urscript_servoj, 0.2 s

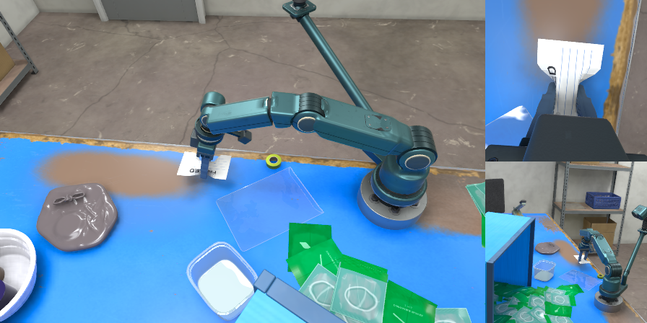R joints 37 62 43 -1 61 2, 340 -308 36, 18 -14 -97, -63 -78 0, 25. Camera 480 245 760, -25 -57 -79, -87 49 -7
servoj([0.6431, 1.0864, 0.7537, -0.0098, 1.0723, 0.0422])
rq_move(175)

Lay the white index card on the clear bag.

servoj([0.6431, 1.0821, 0.7488, -0.0098, 1.0825, 0.0420])
rq_move(187)
